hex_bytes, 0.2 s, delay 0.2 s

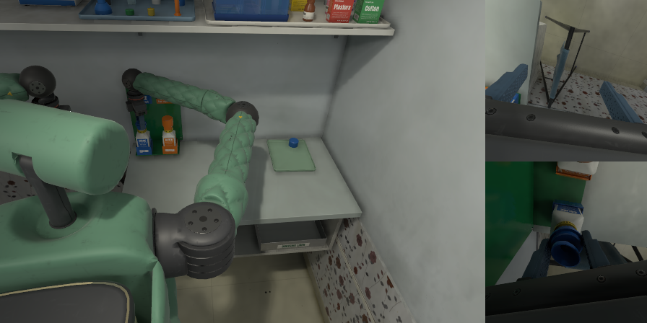R -407 790 1207, 0 100 -1, 50 -1 -86, 47. L -552 635 841, 0 100 0, -98 0 -19, 110. Camera 957, 4 63 78, 100 -6 0

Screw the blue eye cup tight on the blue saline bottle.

7F97F68088077FCD519E58007FF800800800800000
